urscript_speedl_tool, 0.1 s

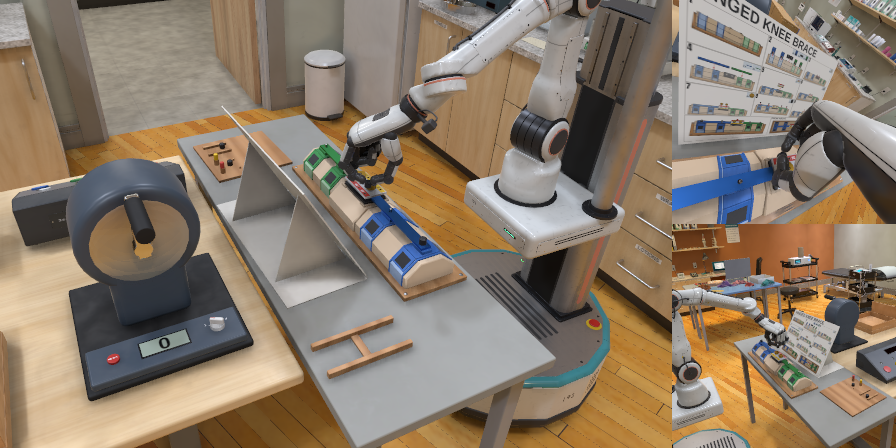R 85 699 1125, -3 100 -1, -98 -3 19, 0, tips 24 51 155, 26 81 157, 10 64 89, -14 61 80, -32 60 72. Base. Camera 825, 1 59 81, 100 -2 0

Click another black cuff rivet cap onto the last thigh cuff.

speedl(in_tool([0.082, -0.111, 0.006, 0.00, 0.00, 0.00]), a=5)
rq_move(255)
set_thumb([0.000, 0.000, 0.000])
set_index([0.004, -0.010, -0.002])
set_middle([0.000, 0.000, 0.000])
set_ring([0.000, 0.000, 0.000])
set_little([0.000, 0.000, 0.000])
set_base([0.000, 0.000, 0.00])
